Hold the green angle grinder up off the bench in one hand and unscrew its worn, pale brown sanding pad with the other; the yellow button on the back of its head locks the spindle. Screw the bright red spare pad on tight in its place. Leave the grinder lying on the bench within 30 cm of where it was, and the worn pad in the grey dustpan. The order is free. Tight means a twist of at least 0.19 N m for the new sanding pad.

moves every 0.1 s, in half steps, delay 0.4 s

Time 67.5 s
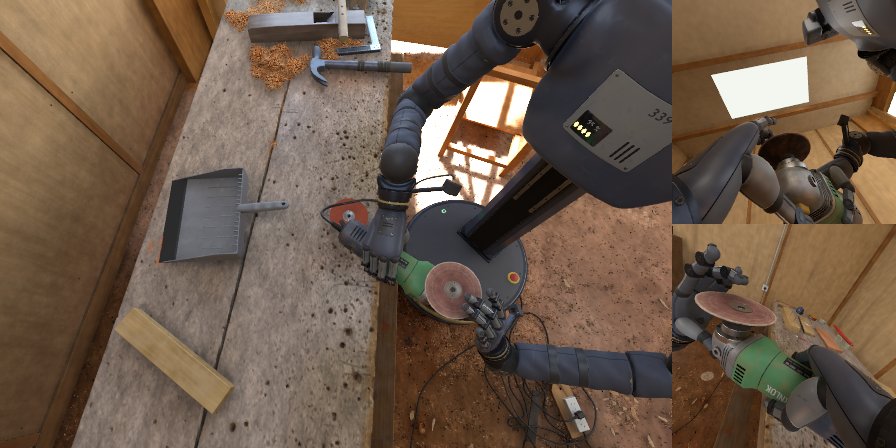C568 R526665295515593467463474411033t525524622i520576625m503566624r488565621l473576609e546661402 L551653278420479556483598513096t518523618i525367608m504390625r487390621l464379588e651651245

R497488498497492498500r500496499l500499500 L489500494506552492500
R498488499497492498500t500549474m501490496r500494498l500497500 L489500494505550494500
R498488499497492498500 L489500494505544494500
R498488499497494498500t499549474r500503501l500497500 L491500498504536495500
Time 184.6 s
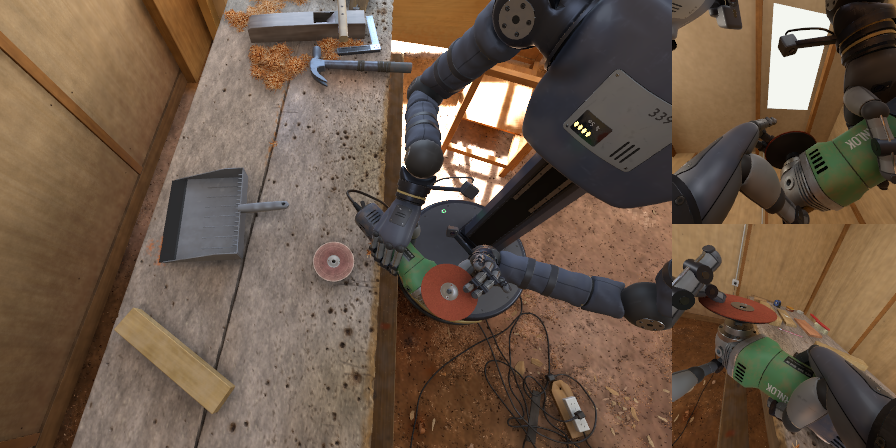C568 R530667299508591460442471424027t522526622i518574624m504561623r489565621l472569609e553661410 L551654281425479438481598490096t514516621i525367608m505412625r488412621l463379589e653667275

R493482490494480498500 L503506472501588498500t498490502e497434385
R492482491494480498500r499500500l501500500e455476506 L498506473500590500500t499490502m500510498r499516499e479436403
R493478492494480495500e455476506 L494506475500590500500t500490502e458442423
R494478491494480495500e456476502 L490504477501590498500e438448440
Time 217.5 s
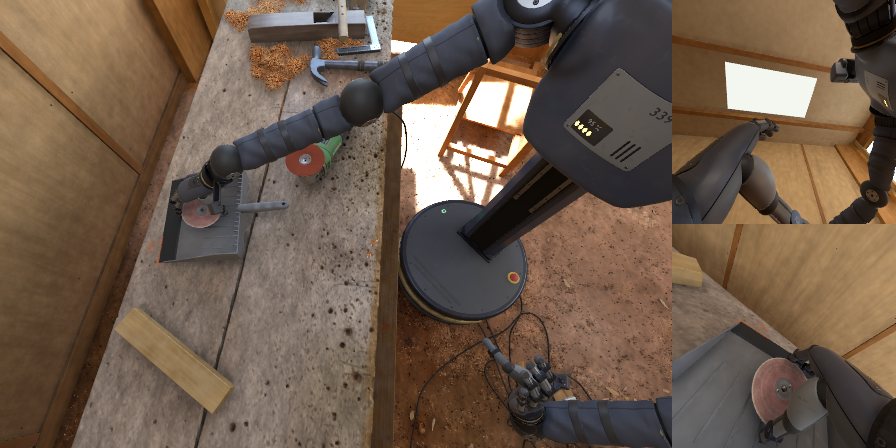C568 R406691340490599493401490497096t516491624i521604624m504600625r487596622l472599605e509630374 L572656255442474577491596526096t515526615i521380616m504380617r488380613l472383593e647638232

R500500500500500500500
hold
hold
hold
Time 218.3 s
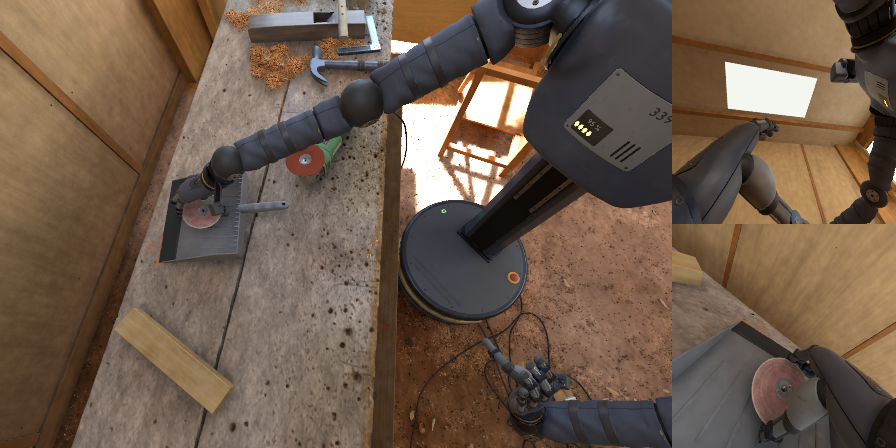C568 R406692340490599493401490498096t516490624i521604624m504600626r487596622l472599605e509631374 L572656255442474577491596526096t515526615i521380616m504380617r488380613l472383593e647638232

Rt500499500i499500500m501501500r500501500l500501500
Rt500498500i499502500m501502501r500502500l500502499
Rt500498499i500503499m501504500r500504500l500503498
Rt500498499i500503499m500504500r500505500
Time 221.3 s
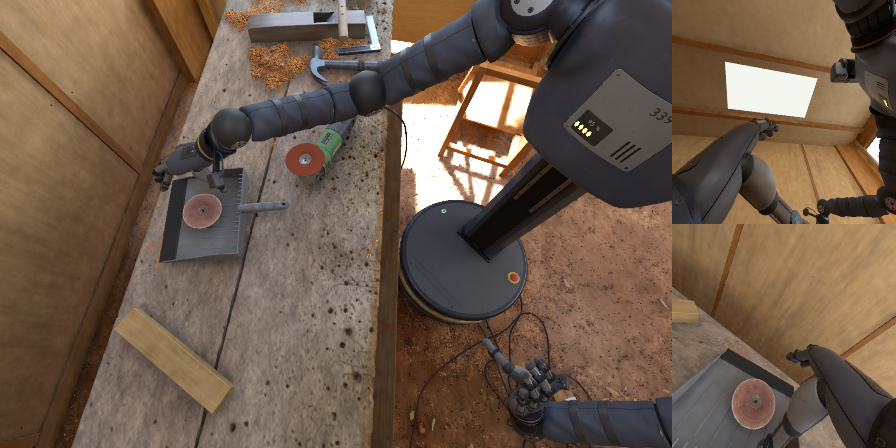C568 R416659343476597493403475498096t515480618i521611622m504615621r487615617l472610598e516640391 L572656255442474577491596526096t515526615i521380616m504380617r488380613l472383593e647638232

R540482510498498516500
R521490506
R506498502500500503500
hold
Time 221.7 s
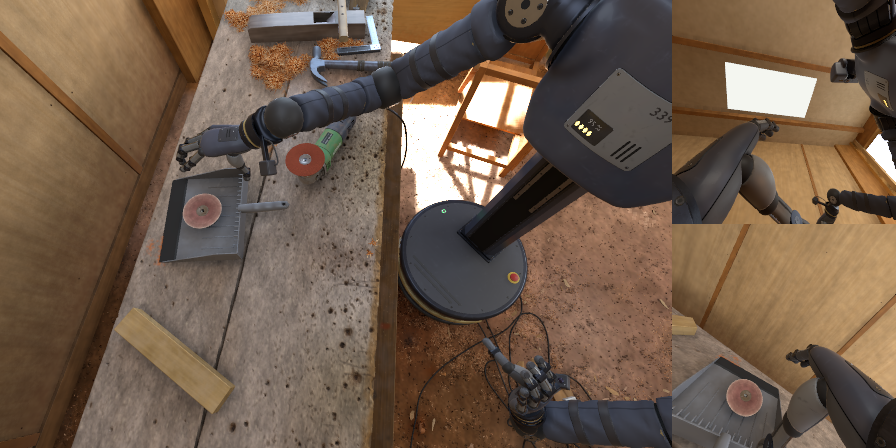C568 R431651347456590492410456498096t515479618i521611622m504615621r487615617l472610598e527649404 L572656255442474577490596526096t515526615i521380616m504380617r488380613l472383593e647638232

hold
hold
hold
hold
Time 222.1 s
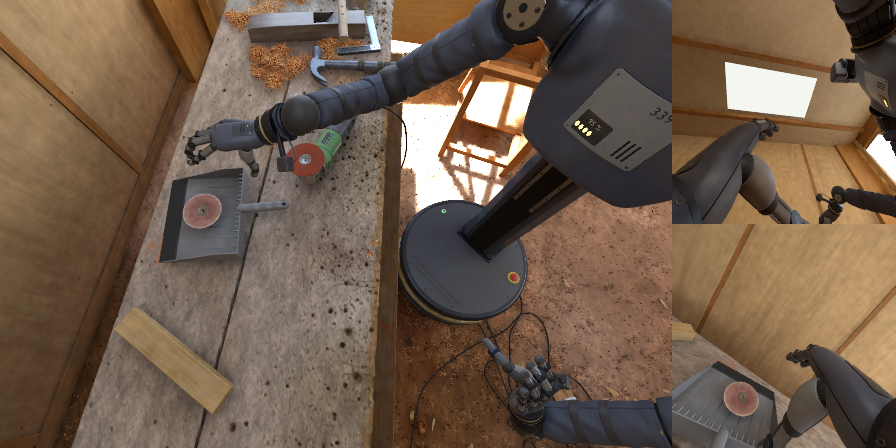C568 R433649347453588492412453498096t515479618i521611622m504615621r487615617l472610598e530650406 L572656255442474577490596526096t515526615i521380616m504380617r488380613l472383593e647638232

hold
hold
hold
hold
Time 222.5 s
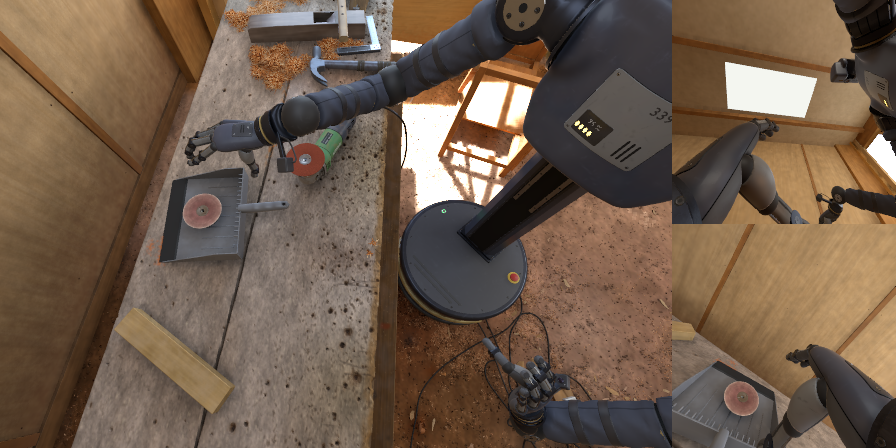C568 R433649347453588492412453498096t515479618i521611622m504615621r487615617l472610598e530650406 L572656255442474577490596525096t515526615i521380616m504380617r488380613l472383593e647638232

hold
hold
hold
hold
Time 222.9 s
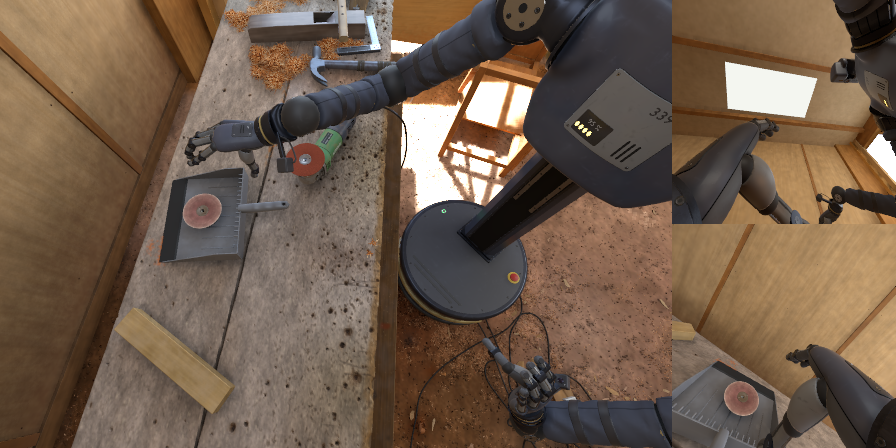C568 R433649347453588492412453498096t515479618i521611622m504615621r487615617l472610598e530650406 L572656255442474577491596526096t515526615i521380616m504380617r488380613l472383593e647638232

done
